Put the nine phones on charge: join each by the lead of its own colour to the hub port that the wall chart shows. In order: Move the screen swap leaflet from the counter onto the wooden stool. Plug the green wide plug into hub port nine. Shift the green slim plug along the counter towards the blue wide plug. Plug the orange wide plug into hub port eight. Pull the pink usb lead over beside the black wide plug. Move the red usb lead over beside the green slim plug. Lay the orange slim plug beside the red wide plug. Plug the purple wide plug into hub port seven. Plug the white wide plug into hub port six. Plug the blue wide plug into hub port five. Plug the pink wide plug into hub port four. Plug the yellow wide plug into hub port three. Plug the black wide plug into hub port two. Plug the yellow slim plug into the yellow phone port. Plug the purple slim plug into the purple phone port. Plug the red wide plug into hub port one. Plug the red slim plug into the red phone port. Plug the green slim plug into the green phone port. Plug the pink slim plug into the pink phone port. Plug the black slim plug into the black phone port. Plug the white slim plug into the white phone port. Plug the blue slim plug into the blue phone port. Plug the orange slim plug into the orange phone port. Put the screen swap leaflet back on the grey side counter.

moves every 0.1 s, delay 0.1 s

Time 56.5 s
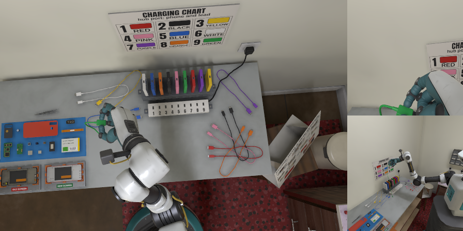C580 R446681275425566509508496600004t518533606i519560608m507545563r490543556l478542551e492723210

R463513492499510500500t500504498i500495498
R473524494499509498500
R487540496499507496500
R498553496499505494500i501495497
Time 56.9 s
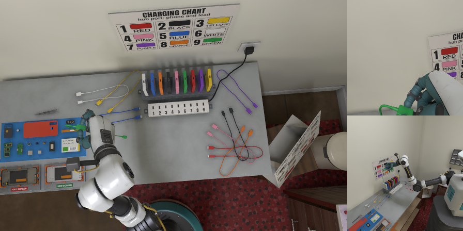C580 R432689273427566518522497598004t518533606i518560608m507545563r490543556l478542551e472725200

R508557494499503493500
R515554491499503493500
R525550487499503493500
R533546483498503494500
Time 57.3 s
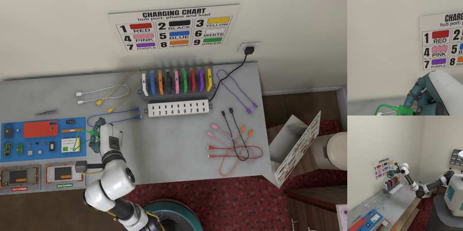C580 R436712271435574520527497596004t518533606i518560608m507545563r490543556l478542551e473740191

R536544481498502494500
R536544481498502494500
R536545481498502494500
R537545482498502495500
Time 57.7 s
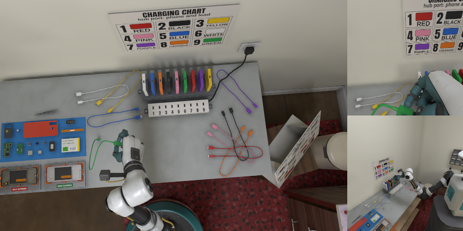C580 R453733263443580520530497595004t518533606i518560608m507545563r490543556l478542551e489758180

R537545482498501495500
R536544483498501494500
R536545483498501494500
R536544483498501494500
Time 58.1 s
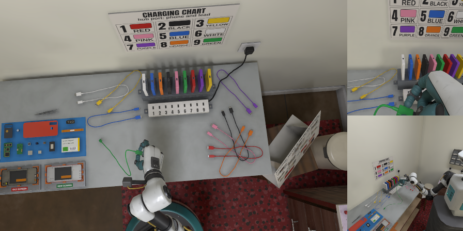C580 R468750256449584519531497595004t518533606i518560608m507545563r490543556l478542551e505766172

R536544484498499494500
R537545485498498494500
R538546486499498495500
R537545488499497495500
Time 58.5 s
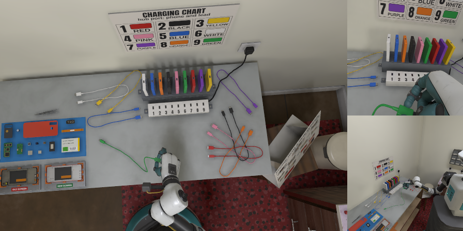C580 R484769250456588516530497595004t518533606i518560608m507545563r490543556l478542551e532769161

R535544493499490494500
R534542498499481494500
R534543503499473495500t499505497i501494497
R533544506499468495500t499507496i501492496
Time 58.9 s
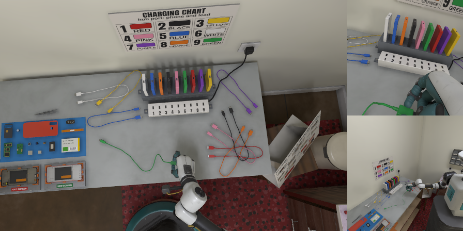C580 R499787247461592507510497599004t518533606i518560608m507545563r490543556l478542551e563756156

R525534508501469496500t500508496i502491496
R513521510502472498500t500509495i502490495
R506513510501474498500t501510494i502489494
R504512510501476498500t501511494i502488493
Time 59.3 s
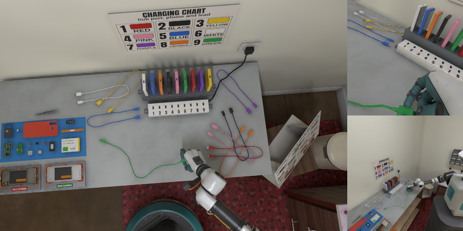C580 R508800249466594491467497594004t517533606i518560608m507545563r490543556l478542551e576740163

R504512509501476499500
R503513508501476499500
R503513509501474499500
R503514509501473498500
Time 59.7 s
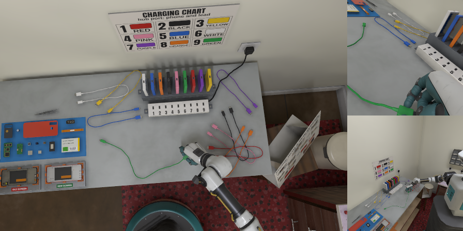C580 R511805253473595482437497578004t517533606i518560608m507545563r490543556l478542551e572741171

R504518511502475498500
R505522512503480498500
R505524511503487499500
R505523510502492499500
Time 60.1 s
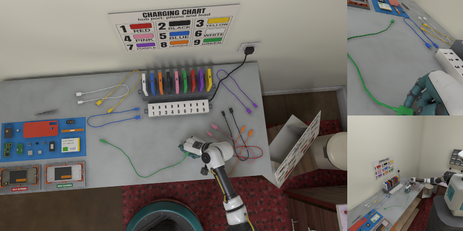C580 R513813258482596477415497553004t517533606i518560608m507545563r490543556l478542551e557747181

R503519506
R501514503501499499500
R501508501t501508496i502491496
Rt500506497i502493497
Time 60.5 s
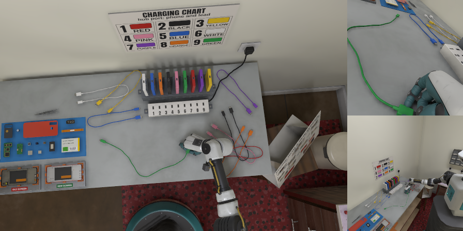C580 R514819261483596477413496549004t518533606i518560608m507545563r490543556l478542551e547749187

R501505499500500499500t499507497i501492496
Rt499508496i501491495
R499501500500500500500t499509496i501489495
hold
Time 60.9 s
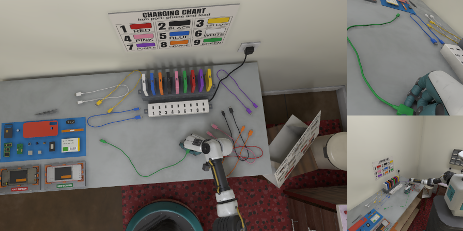C580 R515819261483596477413496549004t518533605i518560608m507545563r490543556l478542551e547749187

hold
Ri502489494
R499501499
hold
hold
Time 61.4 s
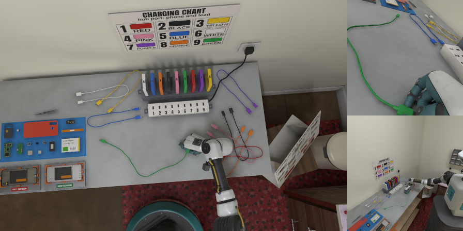C580 R514819261483596477413496549004t518533606i518560608m507545563r490543556l478542551e547749187

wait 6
R500503499500500499500t500506497i502493496
R501504499t500501500i500499500
R502499500500500499500t500498500i500502500
R503492501t500496500i499504500
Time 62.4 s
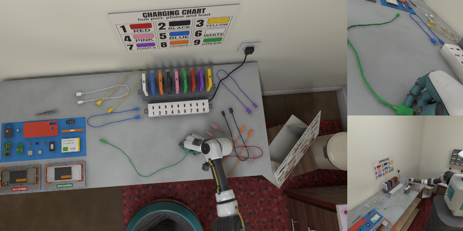C580 R515819261484596478413497549004t518533605i518560608m507545563r490543556l478542551e547749187

R503484503t499495501i499504500
R503479505500501499500t499497500i499504500m500500501r500500501l500500501
R502478506499505499500m500499505r500498504l500499503
R501481506497510498500m500498507r500499503l501497504
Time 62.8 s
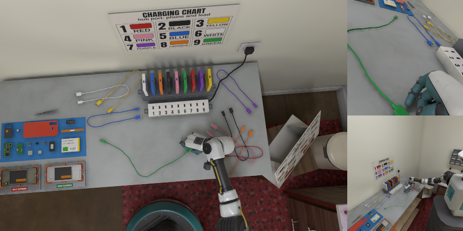C580 R516813262485596477413498549011t517529606i517565608m507545563r490543556l478542551e550747187

R499488505496519496500t500500501m500499507r500498506l501498505
R497494504495528494500m500500506l500499503
R495498502495534494500r500500504l500500502
R493499502496536495500m500500503r500500502l500500502
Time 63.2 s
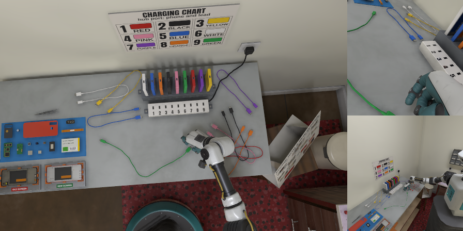C580 R516807265484596476433507574011t517528607i517566608m507543572r490540563l478539556e557748181

R493499500497537497500r500500502
R494499499498537497500r500500502l501500502
R496499498499537498500r500500502
R496499496500537498500l500500501
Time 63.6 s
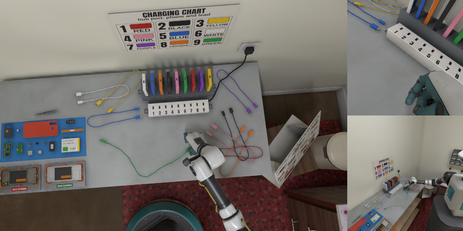C580 R514807265478596482474513596011t517528607i517566608m507543574r490541565l478539558e557752175

R497498494502537499500l500500501
R497498493503537499500
R497498492503537499500
R497498491504537499500
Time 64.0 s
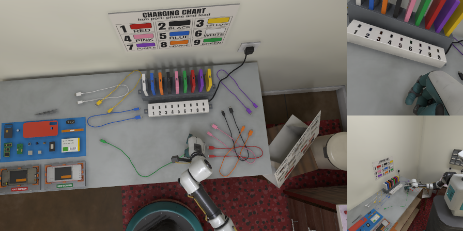C580 R512805263473596499533510594011t517528607i517566608m507543574r490541566l479539560e548762165

R497498490504537499500
R497498489505537500500
R497498489505536500500
R497498488505536499500
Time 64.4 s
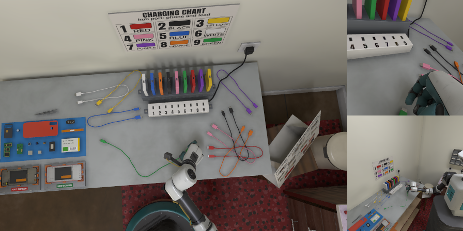C580 R512804261477596517572505569011t517528607i517566608m507543574r490541566l479539560e537768161

R496497488506536499500
R495498488506537499500
R495498489506537498500
R495498489506536498500
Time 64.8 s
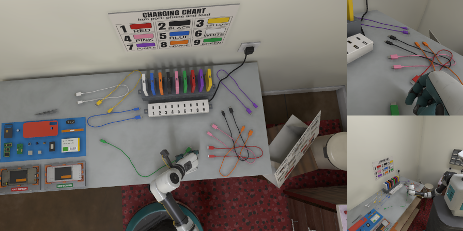C580 R511803256491594534597501524011t517528607i517566608m507543574r490541566l479539560e520771160

R495499490507536498500
R496501492507535497500
R498505496506529497500
R500511500505521498500
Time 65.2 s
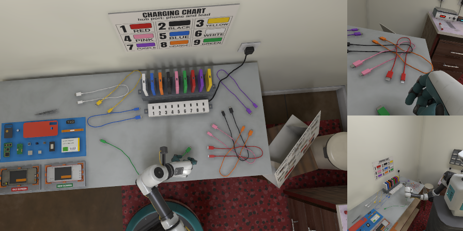C580 R510802252517589542594497467011t517528607i517566608m507543574r490541566l479539560e504768168

R503516505503512499500
R504517507
R503512505
hold
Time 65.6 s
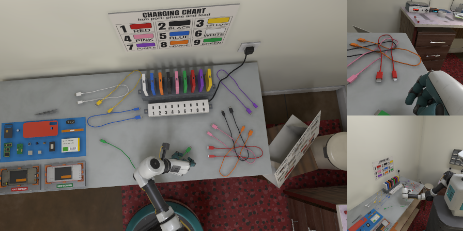C580 R512808255525587542588497453011t517528607i517566608m507543574r490541566l479539560e502766172

hold
hold
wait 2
R498500499
R497500499
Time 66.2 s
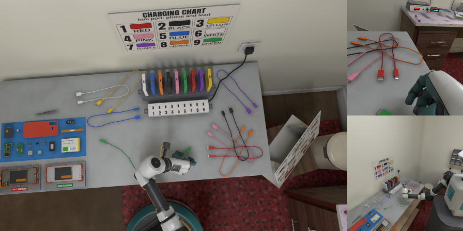C580 R512808255525587542588497453011t517528607i517566608m507543574r490541566l479539560e502766172

R497500499
hold
hold
R501504503497503502500
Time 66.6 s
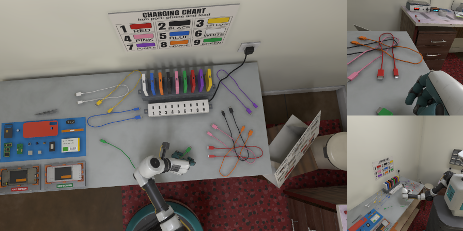C580 R511808255525587542588497453011t517528607i517566608m507543574r490541566l479539560e502766172

R503509508494507504500
R505513512491509505500
R506514512490510506500
R505513510492508505500
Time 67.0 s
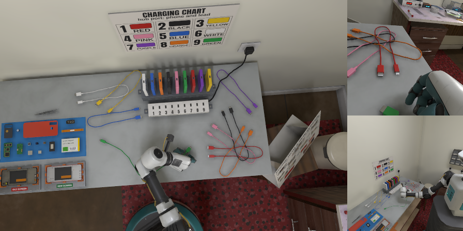C580 R513812258523592531583497445011t517528607i517566608m507543574r490541566l479539560e501762180

R504512506495505503500
R503511503
R502510501499501501500
R501508501
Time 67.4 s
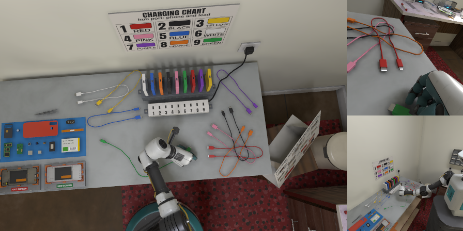C580 R514818260521595523580497440011t517528607i517566608m507543574r490541566l479539560e498754189

R501506501
hold
hold
Rt501504501i501494500
hold
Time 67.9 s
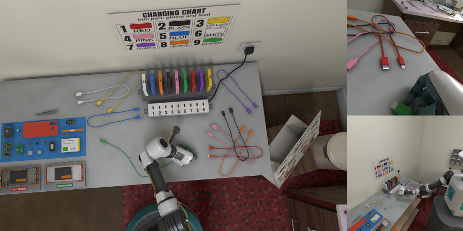C580 R515819261520595523580497439011t517529606i517566608m507543574r490541566l479539560e498753190

R500503499500500499500i501494500
Ri500494499
Rt500500499i500497498
Rt501505498i502492496m500500498r500500497l500501498
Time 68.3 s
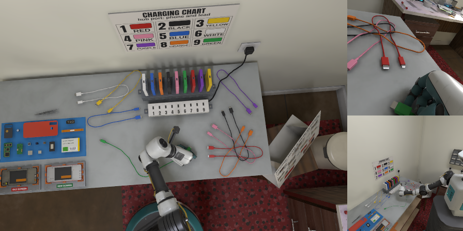C580 R515819261521595523579497439005t518532606i518560609m507543574r490541566l479539560e497753191

Rt501511495i502488493m500500497l501500497
Rt501512496i502488494m500500497r500500497l501500497
Rm500500497r500500497l501501497
Rt501511495m500500497r500500497l501500498
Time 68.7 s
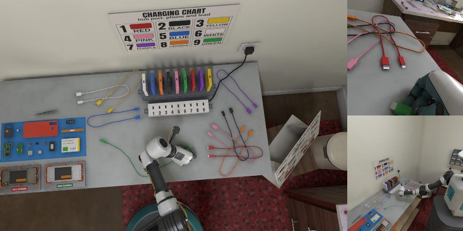C580 R515819261521595523579497439003t518533605i518559608m507543572r490540563l479539557e497752191

Ri503488493m500500497r500500497l500500498
Rm500500497r500500497l500500498
hold
Rm500500497r500501497l500501498
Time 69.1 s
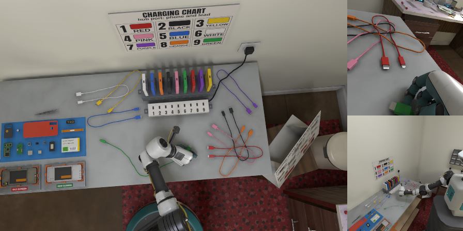C580 R515819261521595523579497439002t518534605i522559608m507543568r490540560l479540554e497752191

hold
hold
Rm500501498r499501499l500501499
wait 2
R500497498t502511495i497487493m500501499r500501499
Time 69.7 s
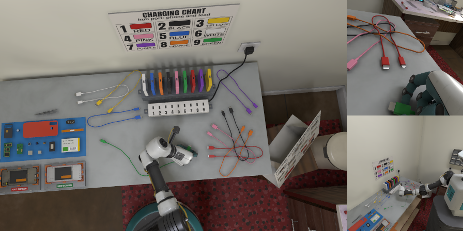C580 R515819261521595523579497439003t518534606i524559608m507544564r490542557l478541552e497752191

R500489498
R500478499t503509495i499489494r500501499
R500471498501498499500t502506497i501493497l500501499
R500466496504491494500t501504498i500494497
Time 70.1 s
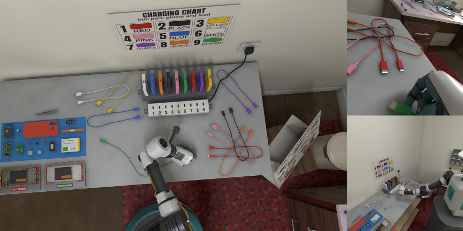C580 R515813261521595523580497440003t519534606i519559608m507545563r490543556l478541551e500756188

R499462491508483487500t501505497i500493496
R498453486509478483500t501506497i502491496
R498444483508477483500t501508496i502490494
R498438482505479483500t500509496i502489494
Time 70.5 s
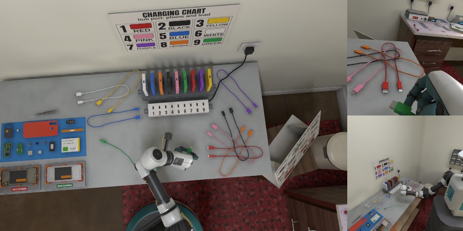C580 R515797259528589536589489457004t520534606i518559608m507545563r490543556l478542550e503763177

R496438483502482484500t500510495i502488493
R494438484500486485500t500511495
R493437484498488486500
R493437485497490487500
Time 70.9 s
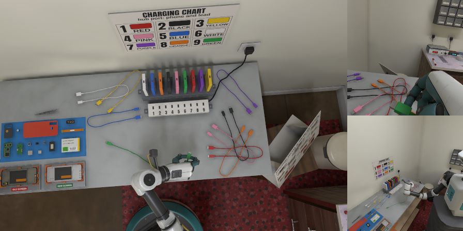C580 R514771252535580548594470481003t519534605i518559608m507545563r490543556l478542550e504769167

R493436485496491487500
R492436485495492488500
R492438486495493488500
R492441487495493489500
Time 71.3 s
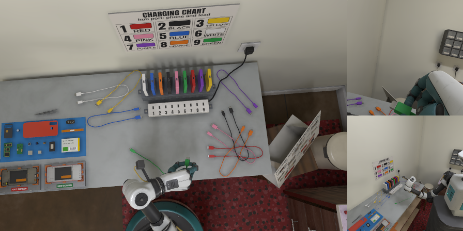C580 R511744246542577548589454495003t519534606i518559608m507545563r490543556l478542550e499767168

R494448487495494490500
R495460490497496493500
R497472493498497495500
R498486496499498497500
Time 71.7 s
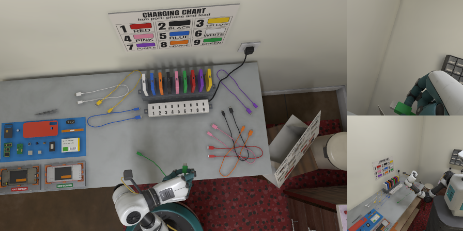C580 R509722241548574547582443506003t519534606i518559608m507545563r490543556l478542550e490763173

Rt500509496i502489494
R499500499t500505498i501492496
Rt500503498i501494497
hold
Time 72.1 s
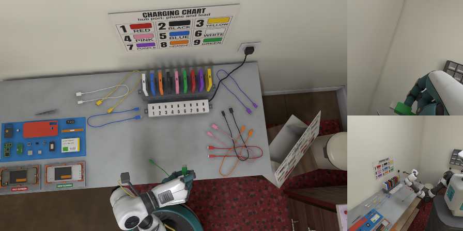C580 R509718240549573547580441508003t519534606i518559608m507545563r490543556l478542550e488761174

Rt500504498 B503498498
B511495493
B521490487
B531485481
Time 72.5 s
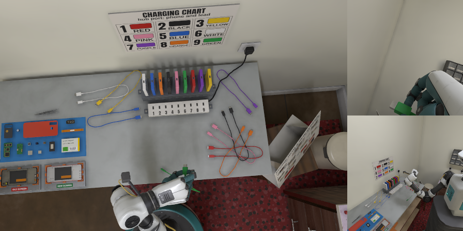C580 R510718241550573546580441507004t519533606i518559608m507545563r490543556l478542550e488761176

B537482477
B541479474
B541479474
B539480475
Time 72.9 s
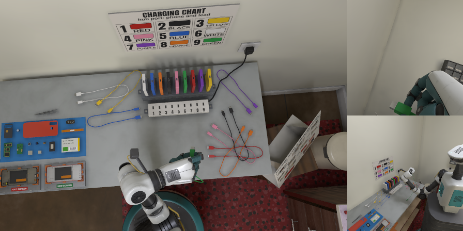C580 R516718257553573543581441502004t519533606i518559608m507545563r490543556l478542550e491761192

B535482477
B529486481
B521490486
B511494493
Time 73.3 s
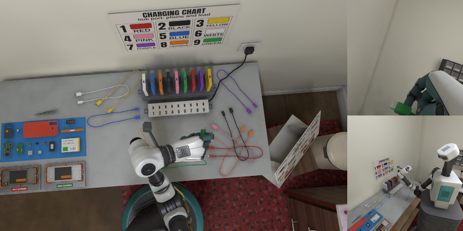C580 R526719272556573538581441496004t519533606i518559608m507545563r490543556l478542550e495761210

hold
hold
hold
hold
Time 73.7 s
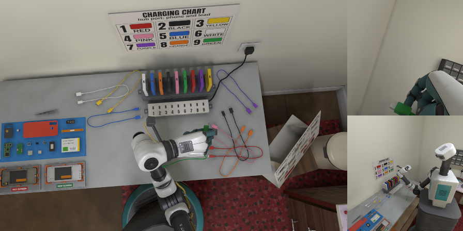C580 R527718273556573538580441495004t519533606i518559608m507545563r490543556l478542550e496762211

hold
hold
hold
R501511501496497497500
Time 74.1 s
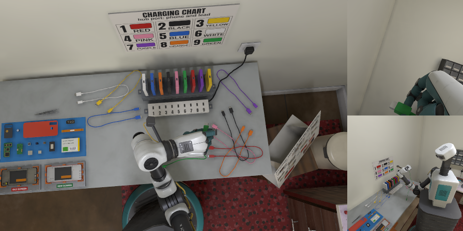C580 R527718273556573538580441495004t519533606i518559608m507545563r490543556l478542550e496761211

R503524504491494493500
R506540508485491489500
R508550511481489485500
R509558512478487483500
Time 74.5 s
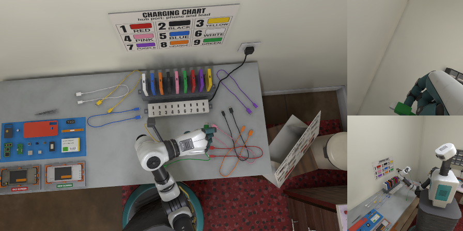C580 R528727275560573534575434509004t519533606i518559608m507545563r490543556l478542550e501766205

R509562513476485482500
R509564514476484482500t499504498i501493496
R510563516476484482500t500506497i502491495
R510563518476484483500t500507497i502490495
